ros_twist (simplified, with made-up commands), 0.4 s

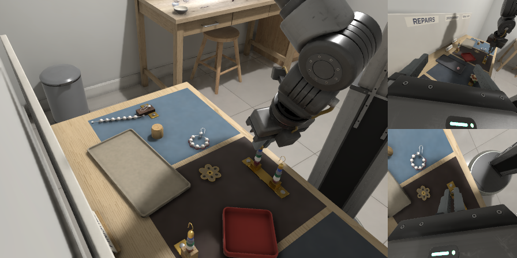R 382 -173 79, -20 -32 -93, -85 52 0, 9. L 604 259 214, 24 -94 -24, -97 -23 -7, 110. Base. Camera 842 -10 507, -61 -46 -65, -63 77 4

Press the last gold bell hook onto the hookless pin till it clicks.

right_twist: {linear: {x: 0.000, y: 0.000, z: -0.010}, angular: {x: 0.00, y: 0.00, z: 0.00}}
right_gripper: {position: 0.000}
left_twist: {linear: {x: 0.000, y: 0.000, z: 0.000}, angular: {x: 0.00, y: 0.00, z: 0.00}}
left_gripper: {position: 0.110}
cmd_vel: {linear: {x: 0.000, y: 0.000}, angular: {z: 0.000}}
